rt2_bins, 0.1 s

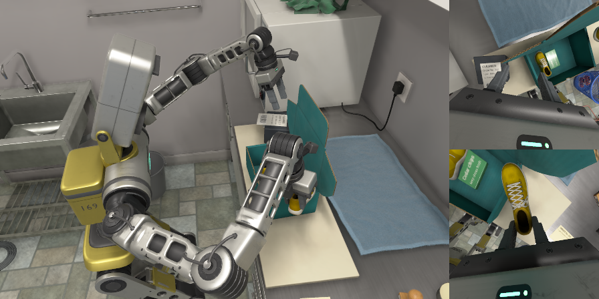R 480 -233 1081, 21 4 -98, 69 -72 12, 31. L 554 116 1162, 28 -23 -93, -63 -77 1, 60. Base. Camera 225 -728 1746, 12 74 -66, 98 -21 -6

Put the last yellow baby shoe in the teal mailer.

0 126 137 128 128 128 114 198 135 129 130 128 128 120 115 128 128 128
